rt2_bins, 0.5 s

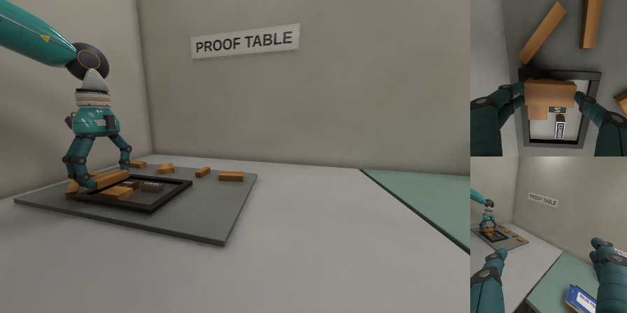R 355 -231 1268, 52 85 -7, 82 -47 33, 126, tips 0 -75 146, 12 74 147, -12 74 147. L 230 555 961, -1 -1 -100, 87 49 -1, 75, tips 0 48 145, 12 -44 146, -12 -44 147. Base. Head 46 13. Camera 173 67 1095, 68 70 -23, 72 -70 0

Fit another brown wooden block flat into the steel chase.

0 128 128 128 128 128 128 0 128 128 128 128 128 128 128 128 128 128 127 119 128 128 128 133 128 128 128 128 128 128 128 128 128 128 128 128 128 128
